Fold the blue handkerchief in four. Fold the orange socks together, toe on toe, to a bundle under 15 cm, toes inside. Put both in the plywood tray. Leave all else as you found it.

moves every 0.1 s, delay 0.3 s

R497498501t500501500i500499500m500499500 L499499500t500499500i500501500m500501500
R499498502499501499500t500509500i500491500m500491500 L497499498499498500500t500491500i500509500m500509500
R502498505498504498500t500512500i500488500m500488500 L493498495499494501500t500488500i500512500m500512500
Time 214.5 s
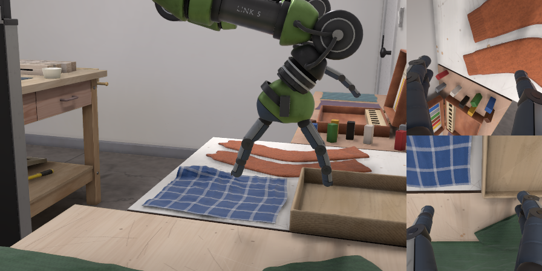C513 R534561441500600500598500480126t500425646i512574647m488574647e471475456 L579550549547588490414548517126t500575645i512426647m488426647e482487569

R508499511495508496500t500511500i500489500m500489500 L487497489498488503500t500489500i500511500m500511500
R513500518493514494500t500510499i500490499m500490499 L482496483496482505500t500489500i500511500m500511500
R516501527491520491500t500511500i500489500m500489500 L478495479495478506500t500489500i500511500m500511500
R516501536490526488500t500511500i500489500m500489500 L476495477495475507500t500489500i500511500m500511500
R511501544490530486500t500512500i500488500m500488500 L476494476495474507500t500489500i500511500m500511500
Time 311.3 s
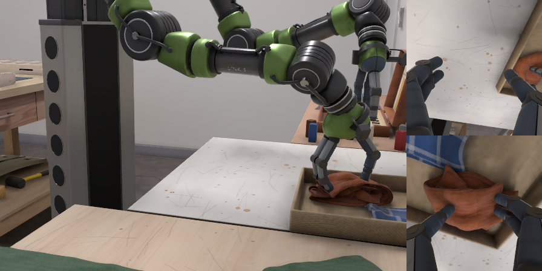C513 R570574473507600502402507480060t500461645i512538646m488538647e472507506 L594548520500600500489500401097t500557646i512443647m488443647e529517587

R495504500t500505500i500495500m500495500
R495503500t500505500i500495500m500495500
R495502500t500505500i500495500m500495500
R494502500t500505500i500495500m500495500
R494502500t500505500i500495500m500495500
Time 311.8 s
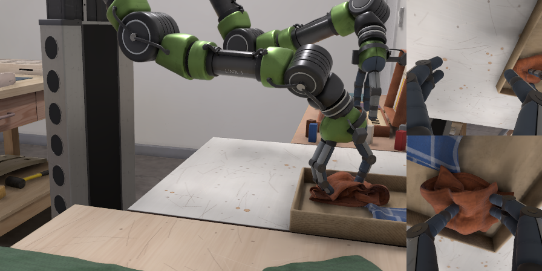C513 R569576472507600502402507480046t500468645i512531646m488531647e471508506 L594548520500600500489500401097t500557646i512443647m488443647e529517587

R494501500t500505500i500495500m500495500
R495501500t500505500i500495500m500495500
R495501500t500505500i500495500m500496500 L499499500
R495501500t500505500i500495500m500496500
R495501500t500506499i500495500m500496500
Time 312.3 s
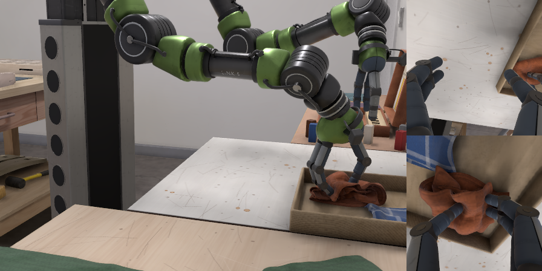C513 R567576472507600502402507480033t500474646i512524646m488525646e470510507 L594548520500600500489500401097t500557646i512443647m488443647e529517587

R495501500t500506499i500495500m500496500
R495501500t500506500i500495500m500496501
R494501500i500495500m500496501
R494501499t500505500i500495500m500496501
R494501499t500507499i500494500m500495500
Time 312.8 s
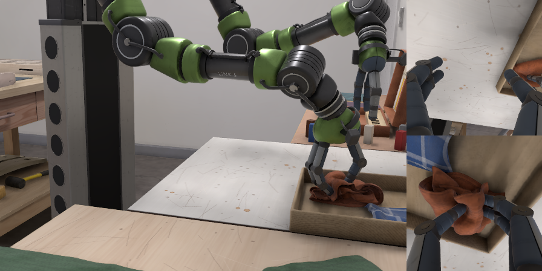C513 R566576472507600502402507480022t500479646i512518647m488519646e468511507 L594548519500600500489500401097t500557646i512443647m488443647e529517587

R495501500t500502499i500494500m500494500
R496501500i500493499m500494500
Ri500493499m500494500
Ri500493499m500494499
Rt500502499i500493499m500494499
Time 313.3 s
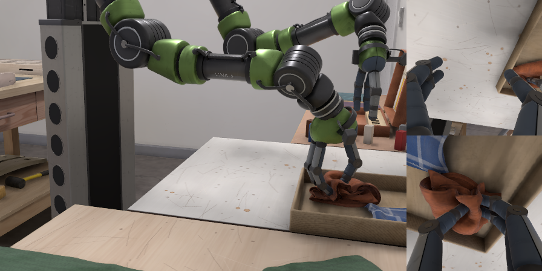C513 R564576471507600502402507480013t500483646i512513648m488514647e467512507 L594548520500600500489500401097t500557646i512443647m488443647e529517587

Ri500493499m500494499
Ri500493499m500494500
Rt500502499i500493499
Rm500494499
Rt500507498i500493497m500495498
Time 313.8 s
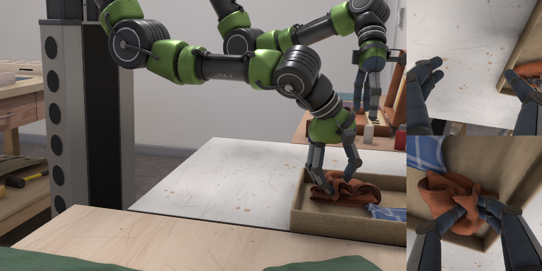C513 R564576471507600502402507480010t500480646i512507648m488507647e466512507 L594548519500600500489500401097t500557646i512443647m488443647e529517587

Rt500516495i500488494m500490495
Rt500523490i500483490m500485491
Rt500524489i500482490m500485491
hold
Rm500486493
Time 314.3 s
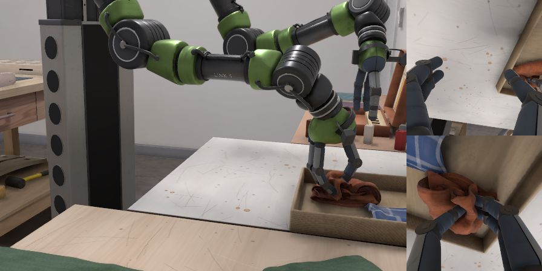C513 R564576471507600502402507480005t500480646i512504647m488503646e466512507 L594548519500600500489500401097t500557646i512443647m488443647e529517587

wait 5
R498500500t500518493i500488494m500491495
R497499500t500506497i500504498m500505499
Rt500495500i500518500m500519501
R496499500t500492501i500520500m500521501
R496499500t500490501i500519500m500520501
R496498500t500492501i500514500m500516501
R496497500i500510499m500512500
R496494500i500501500
